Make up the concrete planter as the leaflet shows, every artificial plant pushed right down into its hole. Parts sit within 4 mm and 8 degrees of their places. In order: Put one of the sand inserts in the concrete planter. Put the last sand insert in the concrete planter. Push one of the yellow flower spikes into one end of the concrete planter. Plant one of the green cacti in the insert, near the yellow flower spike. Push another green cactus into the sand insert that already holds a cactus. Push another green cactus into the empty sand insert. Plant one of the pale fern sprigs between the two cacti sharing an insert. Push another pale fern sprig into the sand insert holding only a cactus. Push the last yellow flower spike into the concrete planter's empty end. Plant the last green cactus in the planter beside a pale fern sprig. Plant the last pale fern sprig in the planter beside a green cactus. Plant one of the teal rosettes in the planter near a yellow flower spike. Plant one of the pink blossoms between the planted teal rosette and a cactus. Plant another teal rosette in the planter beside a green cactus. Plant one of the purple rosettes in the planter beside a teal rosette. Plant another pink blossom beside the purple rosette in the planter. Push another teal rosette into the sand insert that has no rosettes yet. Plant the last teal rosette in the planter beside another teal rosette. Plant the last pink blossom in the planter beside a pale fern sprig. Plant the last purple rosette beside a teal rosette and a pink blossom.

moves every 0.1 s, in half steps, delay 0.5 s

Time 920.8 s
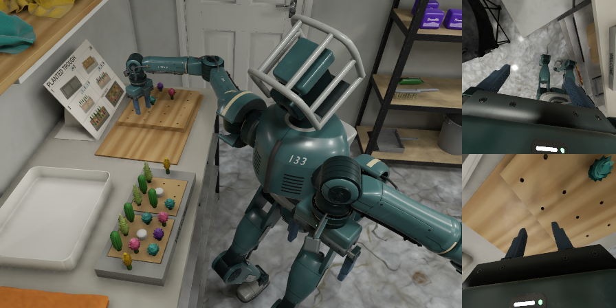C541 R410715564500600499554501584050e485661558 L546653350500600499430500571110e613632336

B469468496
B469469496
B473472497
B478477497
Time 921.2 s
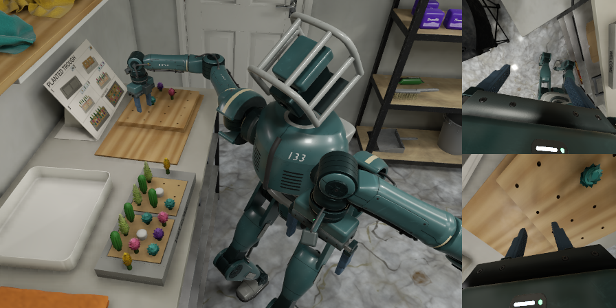C541 R411715570500600499554501584050e486661564 L545653355500600500430500572110e612632342

B485484498
B492492499
hold
hold
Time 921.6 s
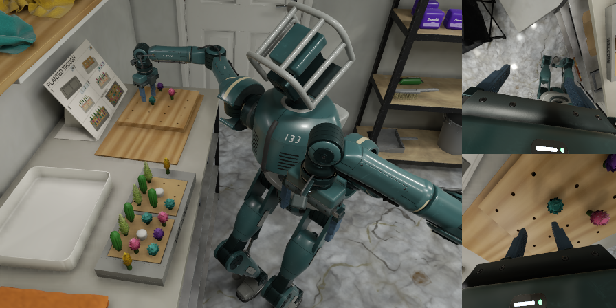C541 R412715590500600499555501584050e487661584 L544653374500600499431500572110e611632360

hold
hold
hold
hold
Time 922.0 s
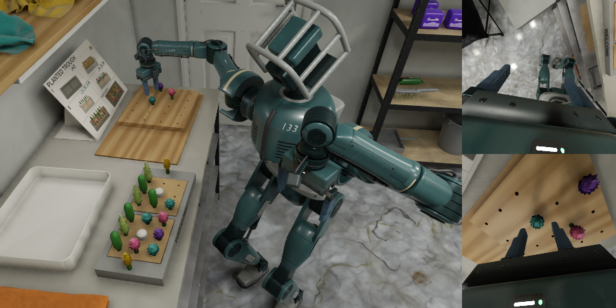C541 R413715602500600499556501583050e488661594 L544653385500600499431501573110e610632370

R499514499
R494530497
R494544497
R499550499
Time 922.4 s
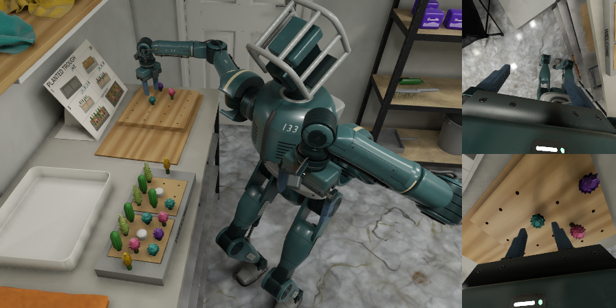C541 R413715601500600499555501583050e488661594 L544653384500600499431500573110e610632369

R500542500
R500528500
R500514500
R500504500501500501500
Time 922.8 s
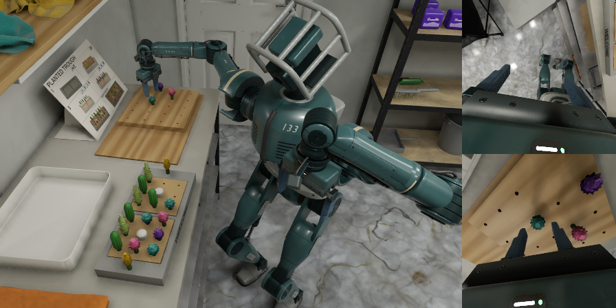C541 R412718601500600499555501583050e487662594 L544653384500600499431500573110e610632369

hold
R500500500500500500460
R500500500500500500460
R500500500500500500460
